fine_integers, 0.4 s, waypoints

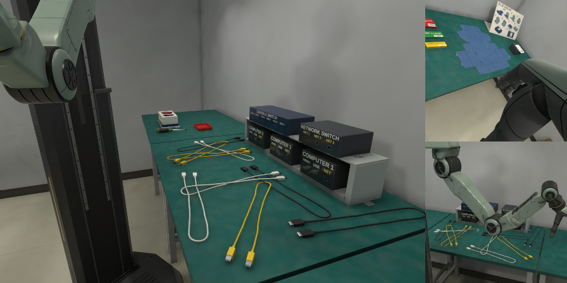R 622 -358 1195, 0 0 -100, 100 0 0, 115, tips 19 -13 148, 27 125 149, 5 126 150, -16 126 145. Base. Camera 847 -362 1211, -61 73 -30, 77 63 -2
62246,-35832,119492,-22188,-22191,48,11520,1936,-1283,14754,2732,12512,14912,513,12571,14987,-1625,12613,14545,0,0,0

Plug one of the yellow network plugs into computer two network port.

61821,-35831,119721,-22215,-22213,1,11520,1933,-1277,14756,2734,12508,14913,511,12569,14988,-1627,12610,14546,1218,0,122
